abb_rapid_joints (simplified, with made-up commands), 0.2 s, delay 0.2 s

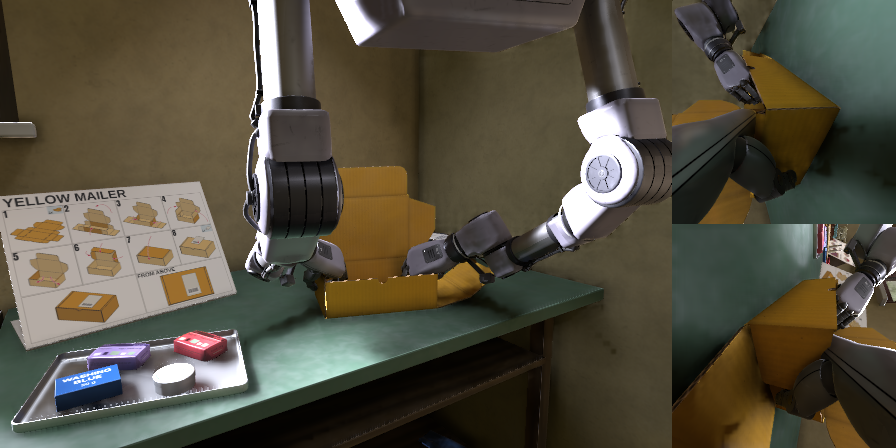R joints -25 1 84 -106 30 23, 353 -135 790, 74 -15 -66, 15 99 -6, 0, tips 11 38 124, 21 50 125, 5 50 124, -11 50 121, -28 48 109. L joints -18 1 87 -121 45 34, 375 92 808, 71 -1 -71, 9 99 8, 22, tips 15 -33 123, 23 -72 126, 5 -68 125, -12 -64 122, -32 -64 109. Torso joints 571. Base. Camera -532 334 1109, 94 -29 -17, -30 -95 -3
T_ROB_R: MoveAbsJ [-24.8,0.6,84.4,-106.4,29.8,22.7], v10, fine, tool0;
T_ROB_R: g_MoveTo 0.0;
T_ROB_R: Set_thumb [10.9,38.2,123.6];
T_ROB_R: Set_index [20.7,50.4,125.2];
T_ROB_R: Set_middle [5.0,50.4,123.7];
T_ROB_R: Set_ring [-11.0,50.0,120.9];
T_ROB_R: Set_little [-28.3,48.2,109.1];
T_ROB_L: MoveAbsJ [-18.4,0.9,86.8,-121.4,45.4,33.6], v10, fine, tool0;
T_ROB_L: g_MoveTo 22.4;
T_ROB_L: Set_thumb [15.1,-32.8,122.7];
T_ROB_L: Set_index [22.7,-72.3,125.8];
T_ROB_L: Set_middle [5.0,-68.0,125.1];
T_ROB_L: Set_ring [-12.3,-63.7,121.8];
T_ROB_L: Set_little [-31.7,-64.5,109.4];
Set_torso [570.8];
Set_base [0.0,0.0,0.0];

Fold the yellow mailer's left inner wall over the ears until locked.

T_ROB_R: MoveAbsJ [-24.5,0.3,81.9,-101.2,30.0,16.0], v150, fine, tool0;
T_ROB_R: Set_thumb [18.7,70.2,108.1];
T_ROB_R: Set_index [18.8,31.6,116.5];
T_ROB_R: Set_middle [5.0,44.9,120.9];
T_ROB_R: Set_ring [-11.1,47.9,120.0];
T_ROB_R: Set_little [-28.6,46.5,108.6];
T_ROB_L: MoveAbsJ [-19.9,-0.5,85.5,-118.5,40.5,26.9], v60, fine, tool0;
T_ROB_L: g_MoveTo 5.8;
T_ROB_L: Set_thumb [16.9,-39.8,121.0];
T_ROB_L: Set_index [21.7,-63.3,123.8];
T_ROB_L: Set_middle [5.0,-65.0,124.0];
T_ROB_L: Set_ring [-12.5,-63.6,121.8];
T_ROB_L: Set_little [-31.4,-64.5,109.4];
Set_torso [569.6];
